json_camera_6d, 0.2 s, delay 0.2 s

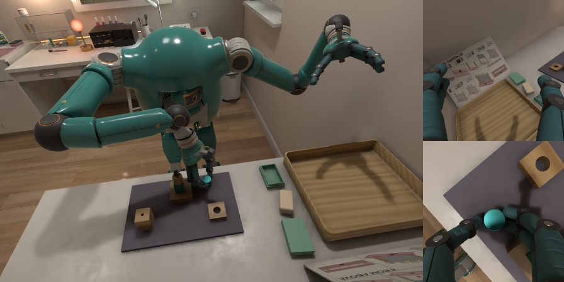R -18 126 710, 33 81 48, -48 58 -66, 28, tips 0 -23 145, 12 22 147, -12 23 147. L 354 -181 571, -23 81 -54, -83 12 54, 126, tips 0 75 145, 12 -74 147, -12 -74 147. Base. Camera 604, -6 -74 -67
{"right": {"position": [-0.018, 0.126, 0.710], "rotation": [0.810, 0.012, -0.586, -0.483, 0.580, -0.656], "gripper": 0.028, "thumb": [0.000, -0.023, 0.145], "index": [0.012, 0.022, 0.147], "middle": [-0.012, 0.023, 0.147]}, "left": {"position": [0.354, -0.181, 0.571], "rotation": [-0.500, -0.575, -0.647, -0.835, 0.122, 0.537], "gripper": 0.126, "thumb": [0.000, 0.075, 0.145], "index": [0.012, -0.074, 0.147], "middle": [-0.012, -0.074, 0.147]}, "base": [0.000, 0.000, 0.000]}

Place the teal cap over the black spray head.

{"right": {"position": [-0.018, 0.125, 0.710], "rotation": [0.812, 0.009, -0.584, -0.479, 0.581, -0.658], "gripper": 0.010, "thumb": [0.000, -0.020, 0.145], "index": [0.012, 0.018, 0.146], "middle": [-0.012, 0.016, 0.147]}, "left": {"position": [0.354, -0.181, 0.571], "rotation": [-0.500, -0.575, -0.647, -0.835, 0.122, 0.537], "gripper": 0.126, "thumb": [0.000, 0.075, 0.145], "index": [0.012, -0.074, 0.147], "middle": [-0.012, -0.074, 0.147]}, "base": [0.000, 0.000, 0.000]}
